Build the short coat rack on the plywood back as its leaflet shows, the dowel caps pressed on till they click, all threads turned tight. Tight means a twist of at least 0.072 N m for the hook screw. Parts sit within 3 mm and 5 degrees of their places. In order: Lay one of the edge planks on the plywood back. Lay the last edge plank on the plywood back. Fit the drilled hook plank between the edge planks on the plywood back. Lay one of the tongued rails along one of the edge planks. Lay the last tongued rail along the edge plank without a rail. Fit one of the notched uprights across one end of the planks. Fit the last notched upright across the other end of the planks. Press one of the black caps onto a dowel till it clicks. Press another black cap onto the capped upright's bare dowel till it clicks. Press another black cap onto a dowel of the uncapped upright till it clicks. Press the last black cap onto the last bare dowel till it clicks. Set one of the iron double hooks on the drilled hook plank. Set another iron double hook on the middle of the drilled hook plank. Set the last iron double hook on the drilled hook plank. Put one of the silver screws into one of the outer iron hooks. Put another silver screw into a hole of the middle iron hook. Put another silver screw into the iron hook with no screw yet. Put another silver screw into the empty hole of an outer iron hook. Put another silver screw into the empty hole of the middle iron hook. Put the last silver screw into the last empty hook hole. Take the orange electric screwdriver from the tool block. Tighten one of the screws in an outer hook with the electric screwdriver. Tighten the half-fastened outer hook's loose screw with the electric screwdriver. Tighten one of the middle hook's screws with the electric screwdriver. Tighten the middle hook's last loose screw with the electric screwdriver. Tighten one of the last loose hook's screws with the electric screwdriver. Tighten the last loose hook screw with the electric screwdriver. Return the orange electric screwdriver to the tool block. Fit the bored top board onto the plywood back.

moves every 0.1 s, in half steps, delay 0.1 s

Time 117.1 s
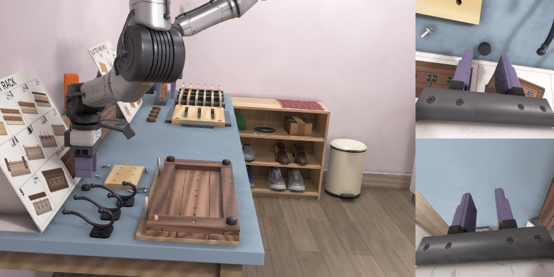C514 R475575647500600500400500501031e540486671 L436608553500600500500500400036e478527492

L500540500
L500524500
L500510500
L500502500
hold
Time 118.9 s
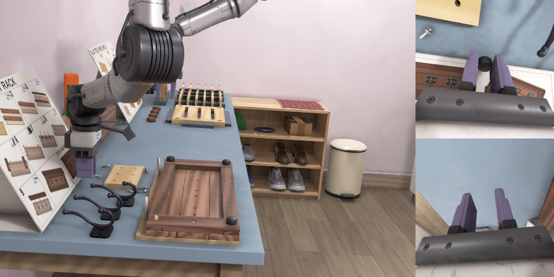C514 R475575647500600500400500501031e541486671 L436604553500600500500500400021e479527490

L564472421
L573490410
L574498408
L574500408e538442420
L574500408e533438423
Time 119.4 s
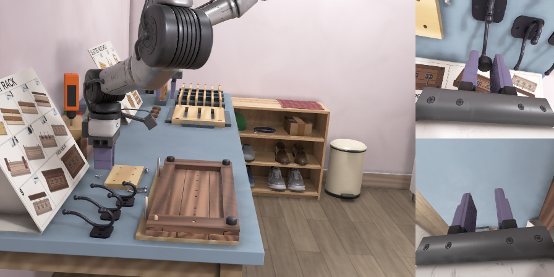C514 R475575647500600500400500501031e540486671 L452596533500600500500500400021e491516470

L574500408e529434431
L576500410
L575502411
L569506414
L562514424
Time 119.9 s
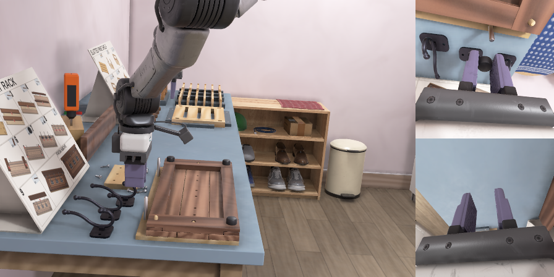C514 R475575647500600500400500501031e540486671 L473596508500600500500500400021e500497451

L547524441
L527534468
L510534488
hold
L500504500
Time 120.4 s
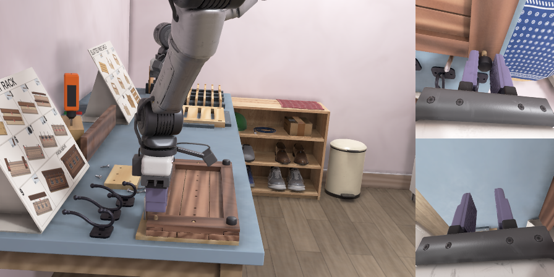C514 R475575647500600500400500501031e540486671 L483603495500600500500500400021e503492448

hold
hold
L500506500
L500514500
L499518502
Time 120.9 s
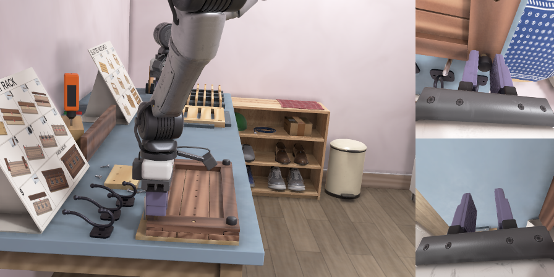C514 R475575647500600500400500501031e540486671 L484604495500600500500500400021e503493449

L499516502
L500512500
L501510498
L501510498
hold
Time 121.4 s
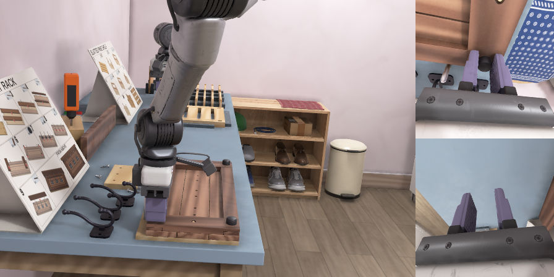C514 R475575647500600500400500501031e540486671 L483607495500600500500500400021e503495450

L501502498
L501498498
L501496498
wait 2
L500500500
hold
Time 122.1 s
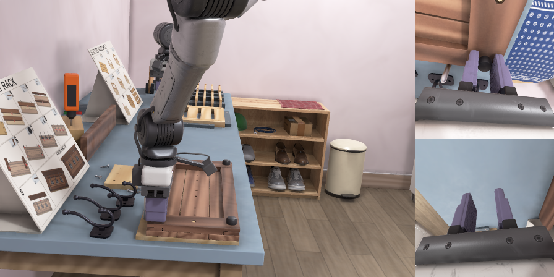C514 R475575647500600500400500501031e540486671 L483607495500600500500500400021e503495450

hold
hold
L500500500500500500510
hold
hold
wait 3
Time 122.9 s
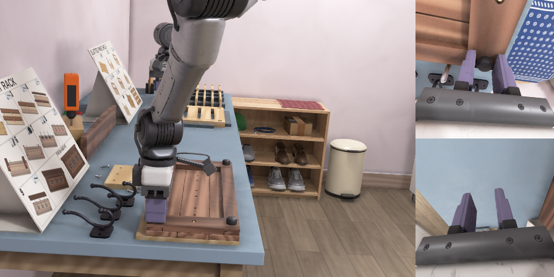C514 R475575647500600500400500501031e540486671 L483607495500600500500500400031e503495450

L500498500
L500480500
L496462499
L472452500
L442450501500502500500
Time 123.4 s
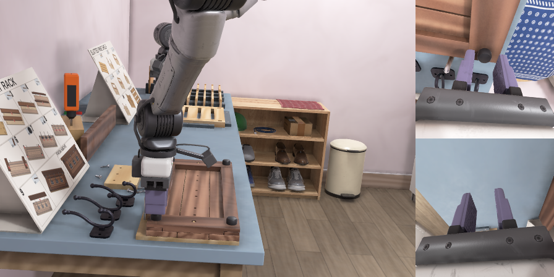C514 R475575647500600500400500501031e540486671 L483601495500600500500500400031e503492448

L412468502
L397490502500504500500
L391500502500504500500
L399502502500504500500
L429512500
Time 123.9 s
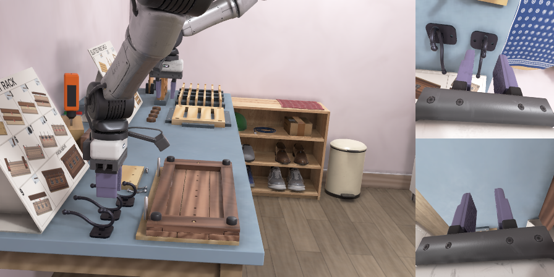C514 R475575647500600500400500501031e540486671 L457596495500600500497500400031e491494445

L462524502
L486520501
hold
hold
hold
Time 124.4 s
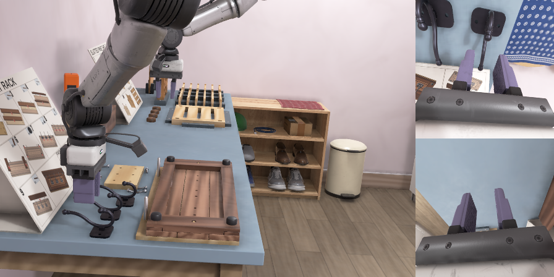C514 R475575647500600500400500501031e540486671 L449599495500600500496500400031e486498447

L502518501
L500538500
L502552501e491528524
L500558500
L500548500
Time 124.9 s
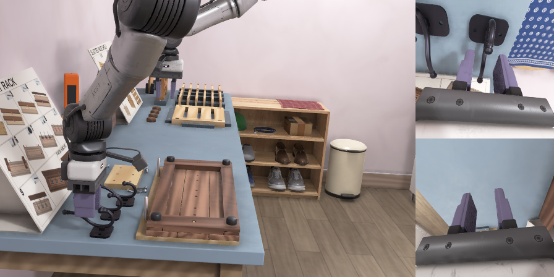C514 R475575647500600500400500501031e540486671 L449608496500600500496500400031e485502450

L500532500
L498516499
hold
L502500501
hold
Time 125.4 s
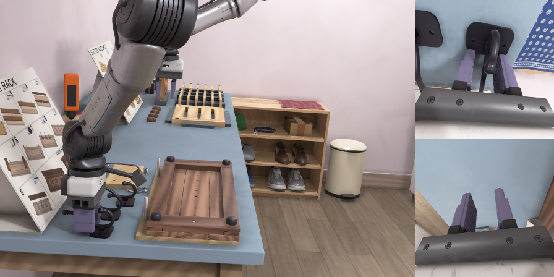C514 R475575647500600500400500501031e541486671 L449614496500600500496500400031e484506455

L501500498500500500469
hold
hold
hold
hold
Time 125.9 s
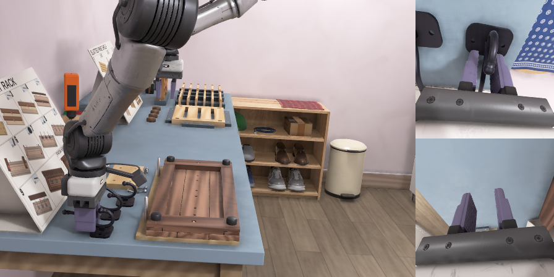C514 R475575647500600500400500501031e540486671 L449614495500600500496500400017e484506455

hold
hold
hold
L500496500
L500480500
L500458500
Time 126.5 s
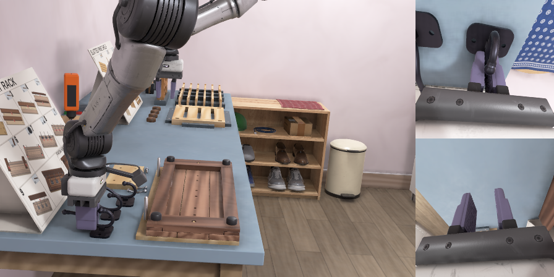C514 R475575647500600500400500501031e540486671 L449614496500600500496500400006e484506455

L502432501
L510416506
L544436522
L579468540500498500500
L597488550
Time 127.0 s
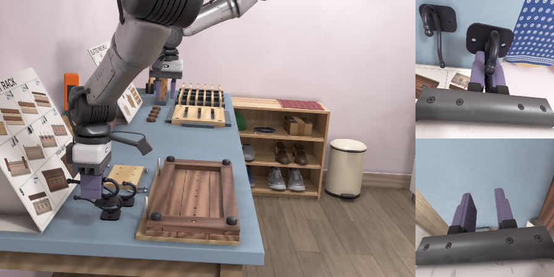C514 R475575647500600500400500501031e541486671 L454597497500600500496500400006e488497447

L598496551500498500500e556502524
L598500548500496500500e556502526
L597502550
L586512544
L568522534
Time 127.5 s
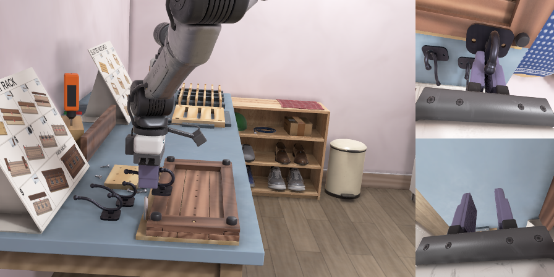C514 R475575647500600500400500501031e540486671 L480596511500600500499500400006e504497453

L541532519
L516534509501498498500
L503520503
L500506500
hold
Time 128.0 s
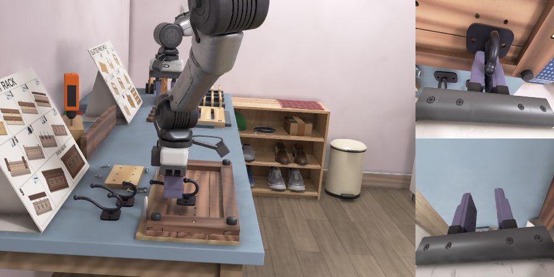C514 R475575647500600500400500501031e541486671 L490603516500600500500500400006e510501461

hold
hold
L511506499497500500500
L521514500
L523518501
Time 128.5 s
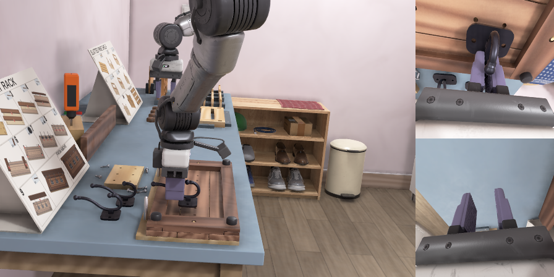C514 R475575647500600500400500501031e541486671 L492605516500600499500499400006e511501461

L517518499
L510514501
L504512501
hold
hold
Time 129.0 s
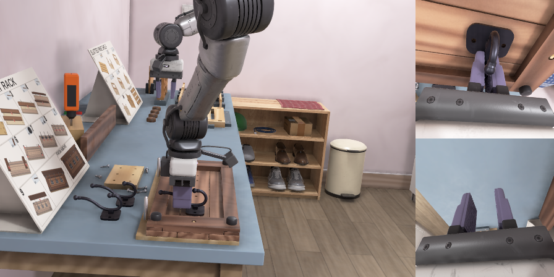C514 R475575647500600500400500501031e541486671 L495609516500600499500499400006e513502464

hold
L500500500500500500524
hold
hold
hold
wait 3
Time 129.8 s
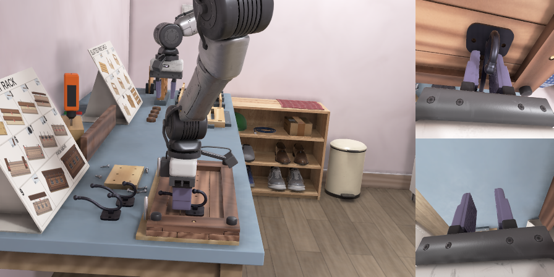C514 R475575647500600500400500501031e541486671 L495609516500600499500499400022e512502464

hold
L500490500
L500472500
L500446500e500474472
L497420500e502462460
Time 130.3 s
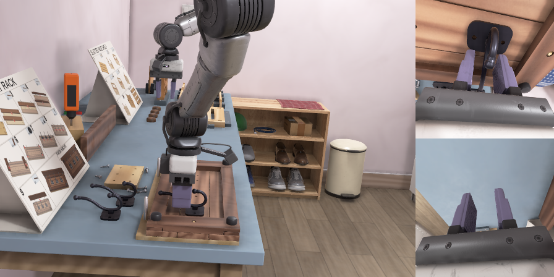C514 R475575647500600500400500501031e540486671 L495606516500600499500499400030e513501463

L473420498e492468462
L435442500500498500500e473492472
L399468502500496500500e456514484
L387488501e447528495
L383498499500498500500e442534501
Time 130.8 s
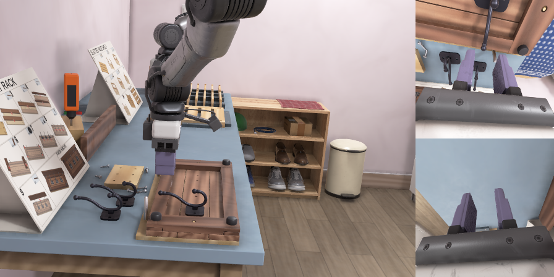C514 R475575647500600500400500501031e540486671 L482589516500600499501499400030e508496455

L382502500502496501500e441534505
L395512501e444534511
L416530500500498500500
L445544501
L473546501
